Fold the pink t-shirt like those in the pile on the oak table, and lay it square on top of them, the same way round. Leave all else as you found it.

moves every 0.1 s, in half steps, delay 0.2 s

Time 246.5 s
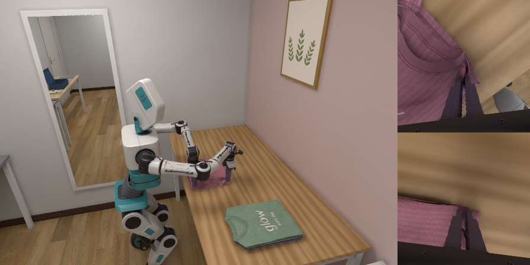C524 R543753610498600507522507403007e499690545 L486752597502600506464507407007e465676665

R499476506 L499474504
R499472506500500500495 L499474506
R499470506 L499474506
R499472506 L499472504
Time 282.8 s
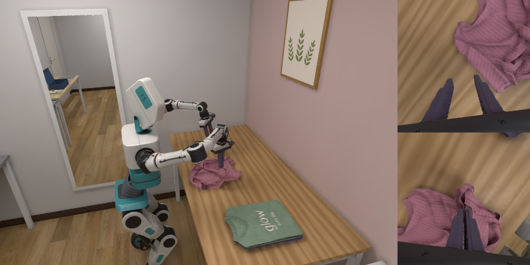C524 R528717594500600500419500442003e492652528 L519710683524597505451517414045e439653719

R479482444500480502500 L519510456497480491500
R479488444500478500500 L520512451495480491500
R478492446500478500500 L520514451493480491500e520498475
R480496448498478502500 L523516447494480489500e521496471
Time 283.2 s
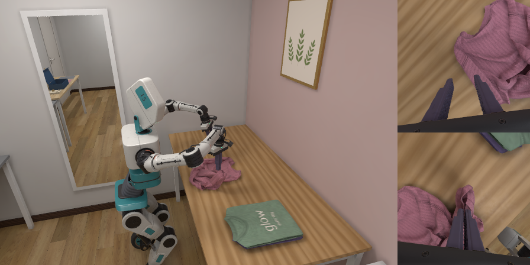C524 R523714582501600501429501430003e486652516 L523713673530595507465517408045e444653715

R480500448498478502500 L525516443494480487500
R482500449500478500500 L526520439492480489500
R484500449500480500500 L528524438492480489500
R484500451498480500500 L530526436494482489500
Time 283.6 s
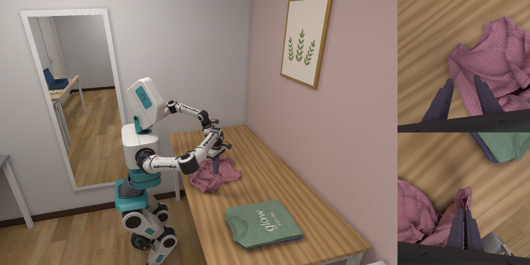C524 R519713571500600501441501419003e481655506 L529717661536593507482514403045e449653708

R485500455498480500500 L531528434494482489500e530510450
R485500457500480502500 L531526434492482489500e529508448
R487500457500480502500 L531528434492482489500e527512446
R488500460498482500500 L530530436494484489500
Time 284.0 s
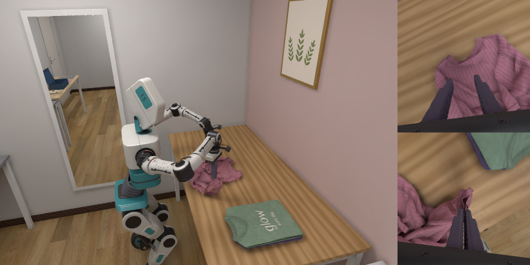C524 R515713561500600501454501411003e475659498 L535722647543590508497510401045e456655697

R490500464498484500500 L530528436494484489500
R489500466498484500500 L528528438493484491500
R491500468500484500500 L528528440495486491500
R493500470500484502500 L527526444495488491500
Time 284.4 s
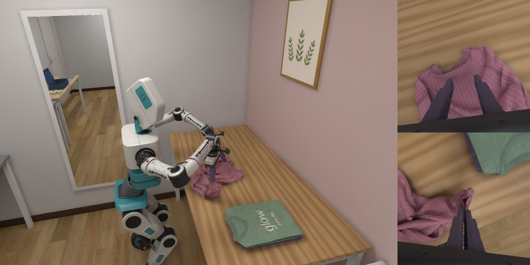C524 R513713552500600500466500406003e470662493 L542729633548587510510505401045e462660683

R492500472498486502500 L525524447495488491500e512520439
R494500477498488500500 L524522453495488493500e507518440
R495500481500490500500 L521518457495490493500
R498500488500494500500 L512512474
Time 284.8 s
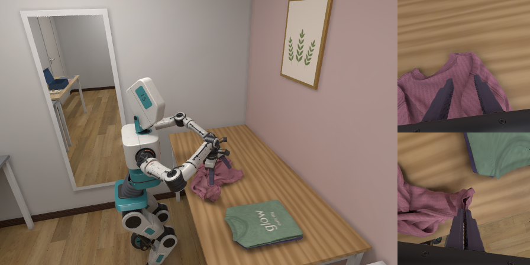C524 R511713547500600500476500403003e466664489 L548734621552585512520501402045e464665669

hold
hold
hold
R500500500
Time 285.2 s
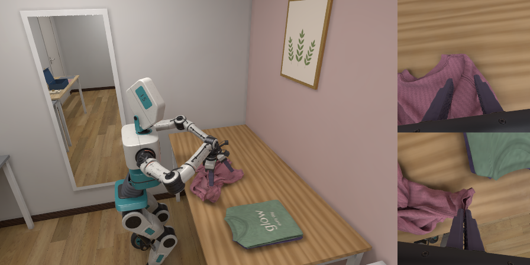C524 R511713545500600500479500402003e465665488 L549736618553584512522500403045e465667666

hold
L500502500500504500500
L500504498500512500500
L501508496500520500500
L501510496500524500500
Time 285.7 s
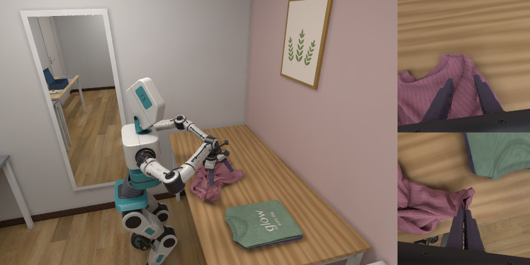C524 R511713545500600500479500402003e466665489 L549736618553584510518500402045e465667667

L501512494500528502500
L501516494500530502500
L501518494500532500497
L499518494500536500500
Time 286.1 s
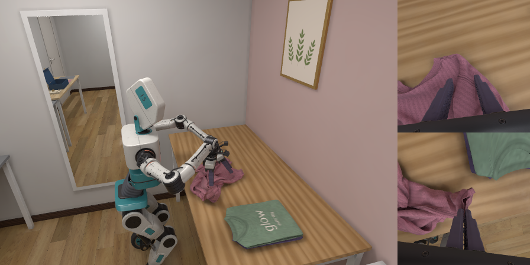C524 R511713545500600500479500402003e466665489 L549739617554584499498500400045e465669673

L499518496500534502500e498512528
L501520496500528502500
L501522496500518500500
L498520498500508500500
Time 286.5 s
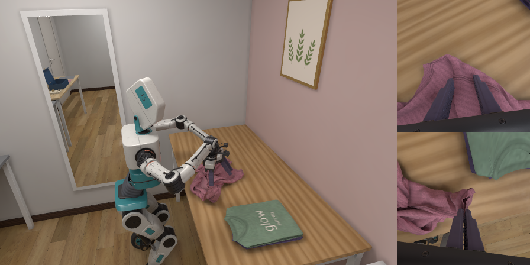C524 R511713545500600500479500402003e466665489 L549743616551585486474500404042e464672679

L498518500
L500518500
L500514500
hold
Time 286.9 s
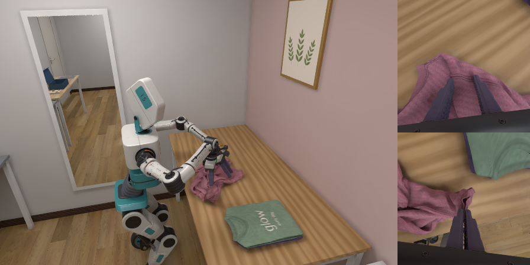C524 R511713545500600500479500402003e465665488 L549747615551585484470500405042e465675679

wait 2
L502502500
hold
L500504500
L500504500
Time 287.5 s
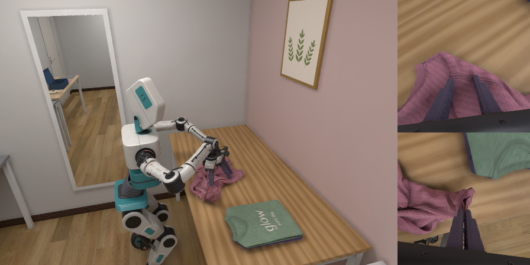C524 R511713545500600500479500402003e466665489 L549748615551585484470500405042e465676679

L500506500
L500508500
L498508500
L498506500
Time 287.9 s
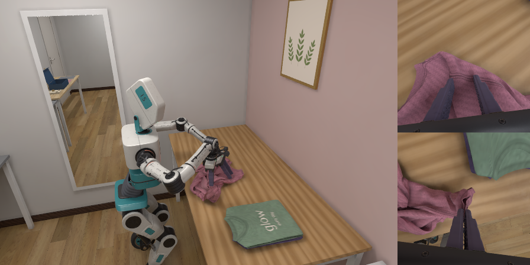C524 R511713545500600500479500402003e466665489 L549749615551585484470500405042e465676679

L500506500
L500506500
L500506500
L500506500
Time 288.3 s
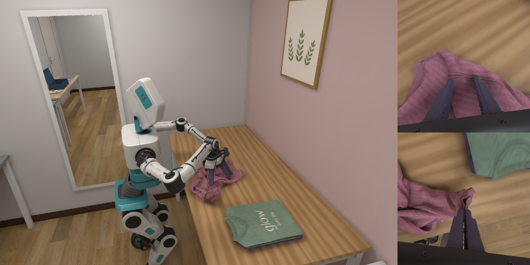C524 R511713545500600500479500402003e466665489 L549751615551585484470500405042e465677679

L500508500
hold
L500504500500500500492
hold
